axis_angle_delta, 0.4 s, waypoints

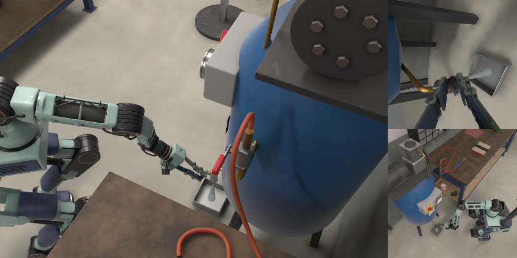R 623 -7 265, 70 -33 -64, -68 -3 -73, 22. Camera 415 -769 1628, 14 59 -80, 98 -20 2

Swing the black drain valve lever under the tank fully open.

position: 0.8 0.8 1.8; rotation: -0.75 0.10 0.66 16.6; gripper: 0.0
